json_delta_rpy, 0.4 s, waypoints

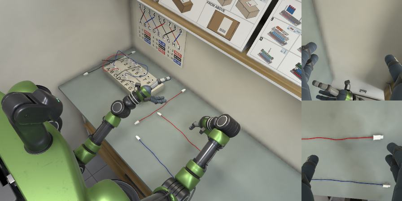R 654 -78 118, 1 14 -99, -1 -99 -14, 123, tips 0 -71 146, 12 69 147, -12 69 147. L 647 176 255, 94 -27 -19, 18 -4 98, 122, tips 0 70 145, 12 -69 147, -12 -69 147. Base. Camera 5 -455 1218, 43 49 -76, 75 -66 0

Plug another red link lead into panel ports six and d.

{"right": {"position": {"x": -0.1, "y": 0.6, "z": -20.3}, "rotation": {"roll": -0.1, "pitch": -1.0, "yaw": -0.1}, "thumb": {"thumb_x": 0.0, "thumb_y": 0.5, "thumb_z": -0.2}, "index": {"index_x": 0.0, "index_y": -0.5, "index_z": -0.1}, "middle": {"middle_x": 0.0, "middle_y": -0.8, "middle_z": -0.2}}, "left": {"position": {"x": 13.1, "y": -2.2, "z": -70.0}, "rotation": {"roll": 19.6, "pitch": 11.3, "yaw": -17.0}, "grip": 0.96, "thumb": {"thumb_x": 0.0, "thumb_y": -0.5, "thumb_z": -0.1}, "index": {"index_x": 0.0, "index_y": 0.6, "index_z": -0.1}, "middle": {"middle_x": 0.0, "middle_y": 0.7, "middle_z": -0.1}}}
